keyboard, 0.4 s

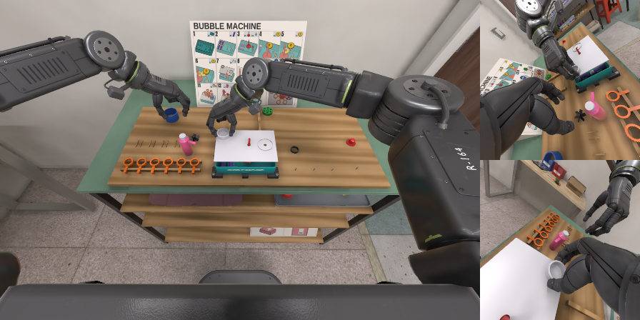R -51 415 396, -1 99 -11, -100 0 9, 32, tips 12 17 105, 20 60 105, 6 61 105, -8 36 47, -18 35 43. L -188 364 422, 0 100 0, -95 0 -31, 42, tips 13 -12 105, 20 -66 105, 6 -67 105, -8 -33 55, -18 -33 50. Base. Head 0 54. Camera 523, 0 82 58, 100 0 0

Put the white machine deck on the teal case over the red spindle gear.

R> a1 f17 w1 i2 j1 x15
